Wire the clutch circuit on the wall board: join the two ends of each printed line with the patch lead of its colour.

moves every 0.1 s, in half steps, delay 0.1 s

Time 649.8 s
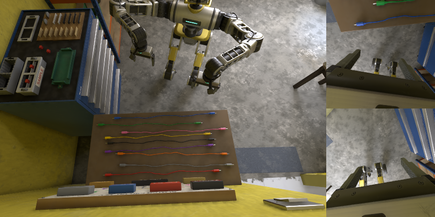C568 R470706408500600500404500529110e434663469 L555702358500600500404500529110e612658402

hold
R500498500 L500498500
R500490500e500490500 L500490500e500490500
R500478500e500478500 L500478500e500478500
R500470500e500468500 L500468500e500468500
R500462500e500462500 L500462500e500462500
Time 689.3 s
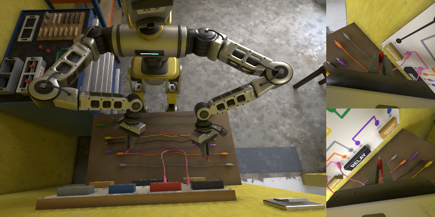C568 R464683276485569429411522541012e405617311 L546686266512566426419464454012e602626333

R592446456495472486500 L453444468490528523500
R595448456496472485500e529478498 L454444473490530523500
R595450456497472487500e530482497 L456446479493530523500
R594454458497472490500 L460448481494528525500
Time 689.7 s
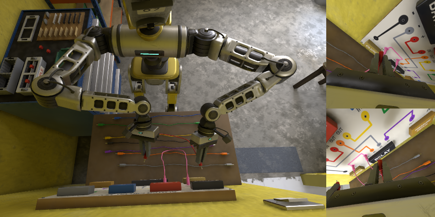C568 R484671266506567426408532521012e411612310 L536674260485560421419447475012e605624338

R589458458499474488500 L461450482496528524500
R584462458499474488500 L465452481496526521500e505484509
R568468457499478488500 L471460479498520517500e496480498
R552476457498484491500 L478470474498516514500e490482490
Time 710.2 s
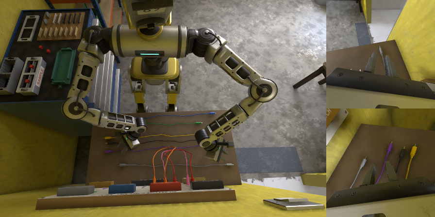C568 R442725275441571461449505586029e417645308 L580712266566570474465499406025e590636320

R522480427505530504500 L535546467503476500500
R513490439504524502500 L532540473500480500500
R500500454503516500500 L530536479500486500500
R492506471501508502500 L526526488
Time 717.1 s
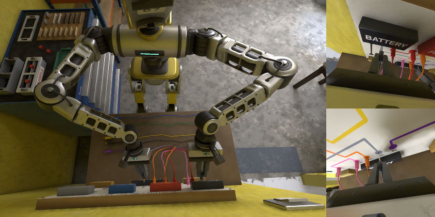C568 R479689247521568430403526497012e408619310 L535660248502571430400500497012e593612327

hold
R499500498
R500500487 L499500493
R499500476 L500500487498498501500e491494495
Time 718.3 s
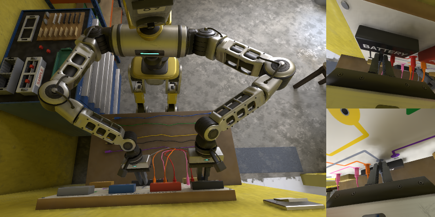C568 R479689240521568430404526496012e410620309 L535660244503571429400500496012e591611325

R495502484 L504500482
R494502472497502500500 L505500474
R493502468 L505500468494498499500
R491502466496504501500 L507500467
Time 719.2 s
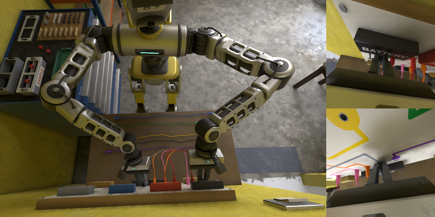C568 R479689238522568430404527496012e411620309 L535660242503571430400500496012e590612324

R497502500498502501500e501488502 L501500502497500500500
R498502504e503492500 L501500504
L500500503
R498502501501500502500
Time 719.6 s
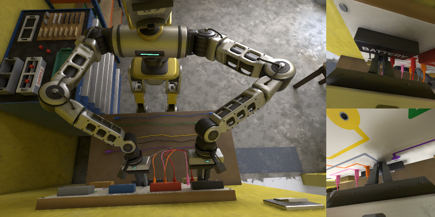C568 R479689238521568430404526496012e411619309 L535660242503570429400500496012e591611324

hold
L500500503
R497502502500500500510 L500500503500500500510
hold
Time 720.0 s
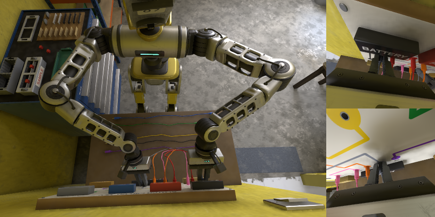C568 R479689238521568430403526496012e411619309 L535660242503570429400500496013e591612324

R498500504500500500504 L500498503
R499492506 L501494507
R497488512500502500500 L501490514
R489482531501506502500 L506486534500496500500
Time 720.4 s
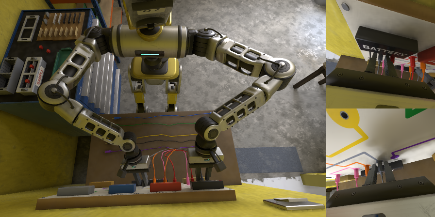C568 R478688240521568430403526497020e410618309 L535659244503570429400500496022e592611325

R478482547501512502500 L512486551500490500500
R468492553501522504500 L522502561500480500500
R460506549501530507500 L532522561501474502500
R455518540501536507500 L539540553501470502500e514508512
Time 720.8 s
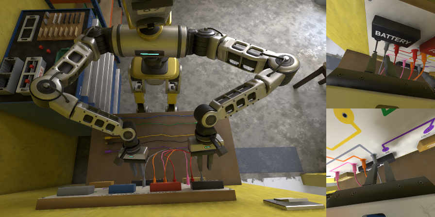C568 R471687251508569428403523511020e407615311 L539659257512570430401499483022e596611330

R453526534501538507500 L538550546500468500500e504508502
R452534532503538508500 L535556541500466500500
R449536532503538508500 L534562540500466500500
R449538532503538508500 L535566539500466500500
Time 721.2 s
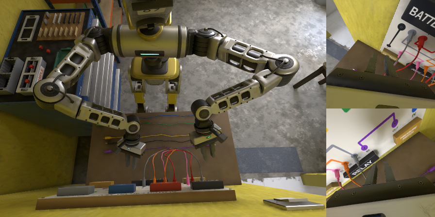C568 R460693258484570430409518539020e409619310 L547671266528570435409499459022e596614329

R449540532503538508500 L532570538501466502500
R448540531505538506500 L531572537501468502500
R448540531505538506504 L529572534500468500506
R448538531505538506500 L527574535502466499500
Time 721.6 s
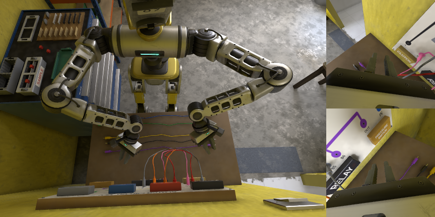C568 R449702264461570440424512563024e410624308 L554686274543570444422499438024e595622325

R448538531504538505500 L526574533502466499507
R449540532505538504500 L525572532500468500500
R449538532506538505500 L522570528500468500500
R452536530506538505500 L519570528500466500500
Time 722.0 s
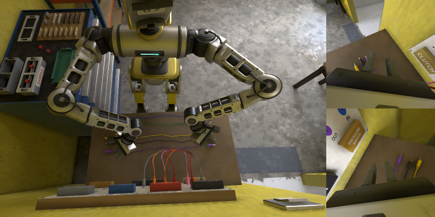C568 R439709270446571454442508581024e410630308 L559700280555570455437499422031e592628322

R454536528507536502500 L517568525500466500500e475538481
R455536527507536502500 L518564519501468502500
R456538524505534504500 L519562515503470500500
R459538516504526502500 L523558510502478499500
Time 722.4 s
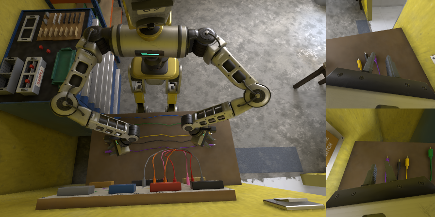C568 R428718277433571477469502595024e409638309 L564717286565571472461500408031e586639318

R463534508503516500500 L522546503500486500500
R474524502503508500500 L517530499
R484512499 L512516499501498502500
R494506499 L506506498
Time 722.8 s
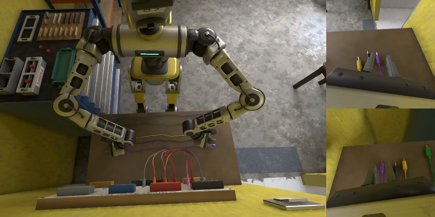C568 R422724278431571484476500597024e407641310 L567724286567571477467500406031e586643318

L502500499500500500500
hold
L500500500
R500502500 L500502500
R500516497 L502518499500496500500
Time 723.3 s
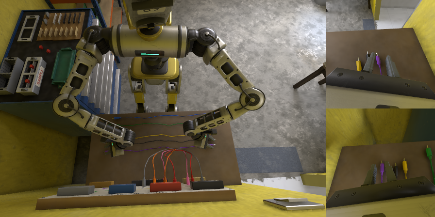C568 R421724278431571483476500597024e407641310 L568724286567571477467500405031e586643318

R499532496 L503534498500492500500
R499544496 L503544498500492500500
R500544497 L502544499
R500534500 L502534499500498500500
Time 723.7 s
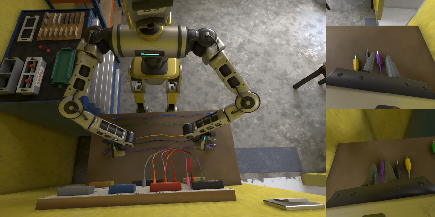C568 R421731277431571484476499597024e409645310 L568732286568571480472500404031e584647317

R500522500 L500522500
R500512500 L500510500
hold
hold
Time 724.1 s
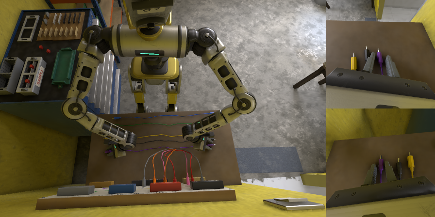C568 R421735277431570483476500597024e411649310 L568735285568570480472500404031e582650317

R500502500499500498476 L500504500500500500470
hold
hold
hold
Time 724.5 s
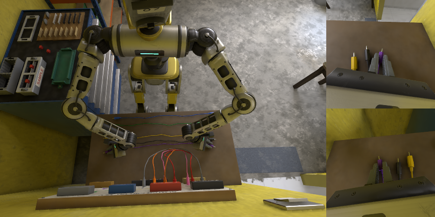C568 R421735277431571483476500597012e411649310 L568735286569570480473500404013e582650317

hold
hold
R502490499 L500492500
R503474500 L500476500
R502450509 L499448508
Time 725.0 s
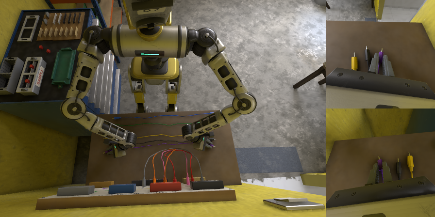C568 R422733277432571483476501597012e410647310 L568733285568571480472500404012e583649317

R501434524 L497432525
R498432547 L495434549500502500500
R496440566501496502500 L487442568500504500500
R494444561500488500500 L467448561500510500500
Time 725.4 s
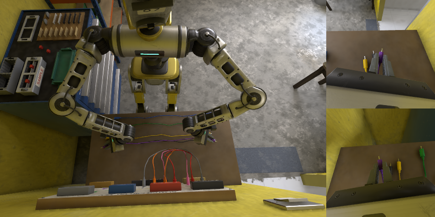C568 R422721285432571482475501597012e405640311 L567721293567571479471500404012e588643319

R492444539497482500500 L445450543500516500500
R491442505497474500500 L424446516500522500500e459480466
R494440479497468500500 L411444496500528500500e435462452
R500442464496466498500 L403442489499530498500e418450447
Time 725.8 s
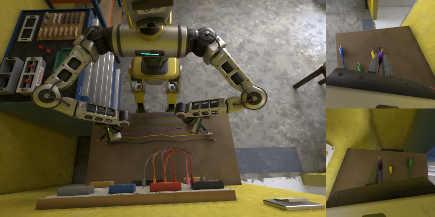C568 R420708290436571470460503591012e396631314 L554709300563571470458499409012e585640317

R506448459496466498500 L400442492497530500500
R514454459495466496500e484456518 L399444495497530502500e401418461
R518456458495466496500 L401446496496530505500e391402474
R517462456494466495500 L398446493495530504500e402412488
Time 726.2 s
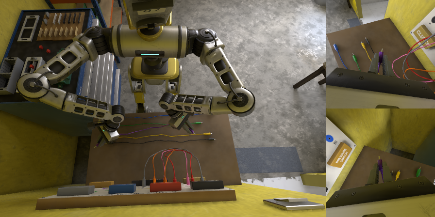C568 R422697281448571452438507578012e391620318 L532697298554570454438497422012e566627307

R520466454494464495500 L396450490495532506500e422442497
R523470452494464495500 L397456479493534508500e443460501
R526474452495464494500 L398462470493536508500
R524480453497462492500e465510527 L402470455495536509500
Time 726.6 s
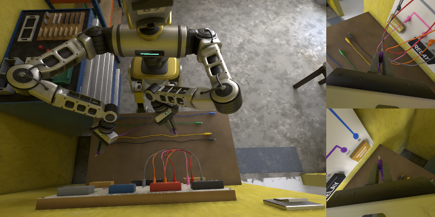C568 R428689270468570436418513556012e386614323 L507685294536570438419490442012e546611305

R522486453497462492500e461518528 L406478441496536508500
R520492457497464492500 L411490428496536508500e493506498
R519496460497464492500e473516524 L416502418496536511500e501520494
R519502465497464492500e468528525 L422512413496536511500
